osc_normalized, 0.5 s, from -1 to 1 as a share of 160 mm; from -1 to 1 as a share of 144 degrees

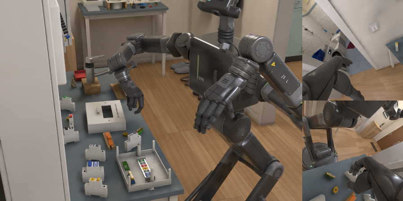R 300 -226 144, 12 0 -99, -37 93 -4, 21, tips 15 29 124, 23 65 126, 6 65 125, -10 40 66, -21 39 60. L 408 444 447, 0 0 -100, -100 0 0, 96, tips 15 12 123, 21 -106 124, 4 -106 125, -13 -107 122, -28 -104 102. Base. Camera 1054 1177 991, -46 -77 -45, -86 51 1

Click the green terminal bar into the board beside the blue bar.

[-0.192, -0.065, 0.050, -0.001, 0.038, 0.029, 0.55, 0.000, 0.000, 0.000, 0.000, 0.000, 0.000, 0.000, 0.000, 0.000, 0.000, 0.000, 0.000, 0.000, 0.000, 0.000, 0.000, 0.000, 0.000, 0.000, 0.000, 0.000, -1.00, 0.000, 0.000, 0.000, 0.000, 0.000, 0.000, 0.000, 0.000, 0.000, 0.000, 0.000, 0.000, 0.000, 0.000, 0.000, 0.000, 0.000, 0.000]
